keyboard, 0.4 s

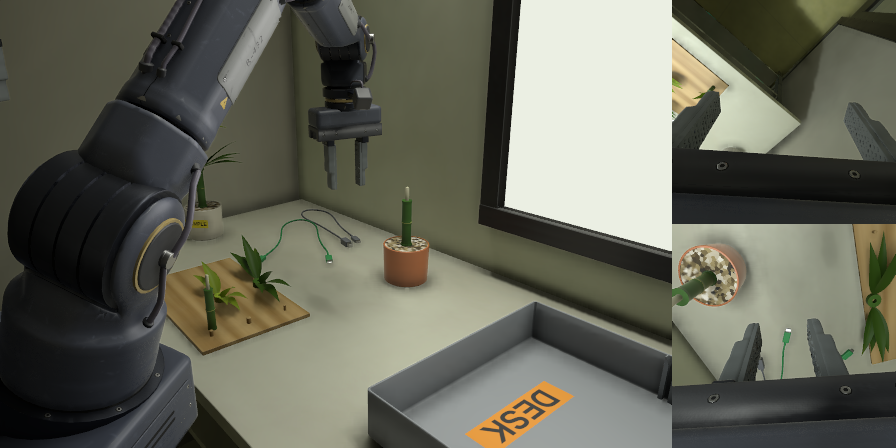R 11 246 907, 0 100 0, -93 1 -38, 40. L -536 80 822, 0 100 0, -97 0 23, 110. Base. Camera 1110, -1 34 94, 100 2 0

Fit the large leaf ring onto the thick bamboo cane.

R> a84 f36 s10 q2
